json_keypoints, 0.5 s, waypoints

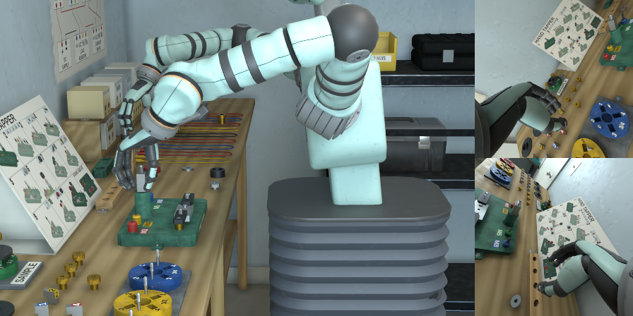R 515 -172 188, 0 0 -100, 65 76 0, 40, tips 12 13 104, 20 66 105, 5 66 105. L 399 447 218, 0 0 -100, -94 34 0, 19, tips 13 -23 105, 20 -55 105, 5 -55 105. Base. Camera 141 1768 617, 6 -96 -26, -100 -6 -1
{"right": {"points": [515.4, -173.0, 308.3, 495.9, -195.2, 188.2, 534.8, -149.7, 188.4], "thumb": [12.5, 13.3, 104.2], "index": [20.5, 65.7, 105.2], "middle": [5.1, 65.7, 105.3]}, "left": {"points": [398.4, 446.9, 338.2, 380.3, 454.0, 218.2, 417.2, 440.7, 218.3], "thumb": [13.2, -23.5, 104.7], "index": [19.6, -55.2, 105.5], "middle": [5.0, -55.5, 105.5]}, "base": [0.0, 0.0, 0.000]}

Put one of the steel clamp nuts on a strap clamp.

{"right": {"points": [513.6, -169.3, 309.7, 494.3, -191.9, 189.6, 533.2, -146.4, 189.7], "thumb": [12.6, 13.1, 104.2], "index": [20.5, 65.9, 105.2], "middle": [5.1, 65.8, 105.3]}, "left": {"points": [396.7, 450.6, 337.2, 378.6, 457.4, 217.2, 415.6, 444.1, 217.3], "thumb": [13.2, -23.4, 104.7], "middle": [5.0, -56.1, 105.5]}, "base": [11.6, -33.5, 0.002]}
